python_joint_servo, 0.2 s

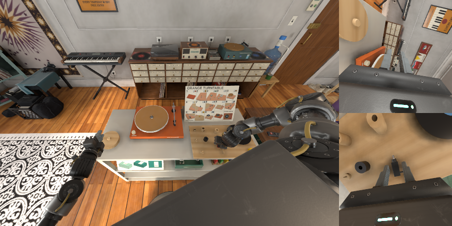R joints 52 73 -113 110 -22 -44 -34, 311 -506 35, 25 -20 -95, -62 -78 0, 34. L joints 12 32 -42 106 15 -29 -59, 600 198 206, 93 -27 -25, 25 -7 97, 22. Torso joints 897. Base. Head -24 49. Camera 121 -33 790, 60 -27 -75, -41 -91 0
right.servo_j([0.899, 1.271, -1.978, 1.922, -0.380, -0.767, -0.586])
right.gripper.move(0.034)
left.servo_j([0.211, 0.562, -0.736, 1.850, 0.264, -0.503, -1.028])
left.gripper.move(0.022)
torso.move(0.897)
base.move(0.000, 0.000, 0.000)
head.move(-0.419, 0.854)

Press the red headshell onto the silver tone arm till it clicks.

right.servo_j([0.892, 1.260, -1.989, 1.895, -0.347, -0.752, -0.603])
left.servo_j([0.209, 0.562, -0.736, 1.851, 0.266, -0.502, -1.029])
